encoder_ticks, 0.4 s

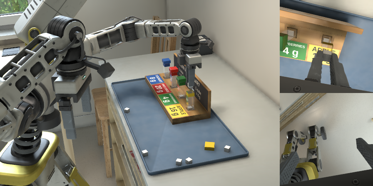R joints 158 69 -112 119 133 -115 55, 260 -292 1177, 0 0 -100, 0 -100 0, 110. L joints 93 54 -82 88 92 -101 57, 484 307 997, 0 0 -100, 38 -93 0, 15. Torso joints 386. Base. Camera 548 -1032 1624, -17 88 -45, 99 16 -6
3848,2833,777,3403,3559,739,2676,110,3107,2664,1115,3055,3091,904,2694,15,386,0,0,2048

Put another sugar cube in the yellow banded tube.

3848,2833,777,3402,3559,739,2676,110,3101,2666,1114,3059,3088,910,2694,11,386,0,0,2048
